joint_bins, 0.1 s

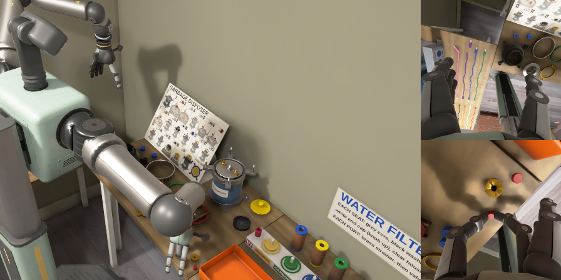R joints 83 100 -122 129 -56 -22 -96, 237 -442 19, 1 1 -100, -89 -45 -1, 9, tips 0 -14 144, 23 90 139, 0 13 146, -23 89 139. L joints 140 40 -126 114 -75 33 -114, 477 235 348, 0 0 -100, 0 -100 0, 126, tips 0 76 145, 23 -74 147, 0 -74 147, -23 -74 147. Torso joints 775. Base. Camera -437 -1033 1201, 64 48 -60, 64 -76 7

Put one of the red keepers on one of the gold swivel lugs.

129 131 134 131 121 130 131 0 128 128 128 128 125 130 128 128 128 128 128 128 128 128 128 128 128 128 128 255 128 128 128 128 128 128 128 128 128 128 128 128 128 128 128 128
